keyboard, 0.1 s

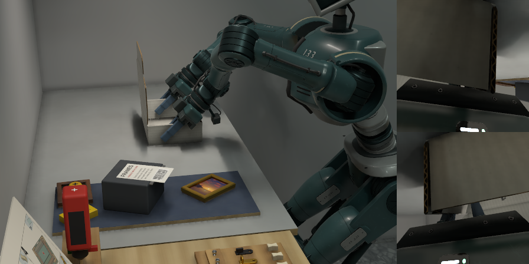R -135 671 1863, -71 69 -14, 18 -1 -98, 30. L -103 678 1652, -71 70 -11, 16 0 -99, 9. Base. Camera 1505, 0 38 93, 100 1 0

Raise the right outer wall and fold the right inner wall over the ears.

R> a1 f3 l2 x1 L> x9
